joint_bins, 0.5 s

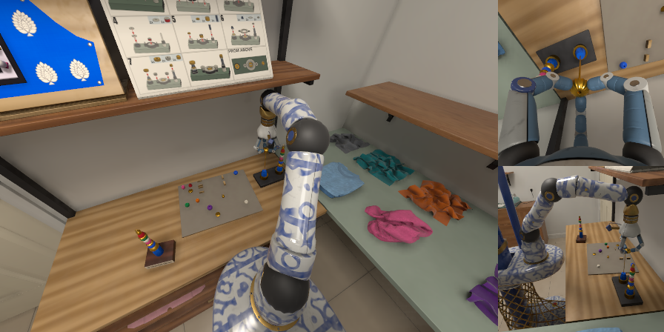R joints 44 39 32 68 -20 78 -52, 555 -240 988, 0 0 -100, 78 62 0, 25, tips 0 -23 133, 17 9 133, -17 10 133. Torso joints 473. Base. Camera 14 115 1501, 65 -32 -69, -44 -90 0

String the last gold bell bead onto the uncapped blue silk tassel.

132 122 129 140 130 122 128 18 128 128 128 128 128 128 128 128 128 128 128 128 128
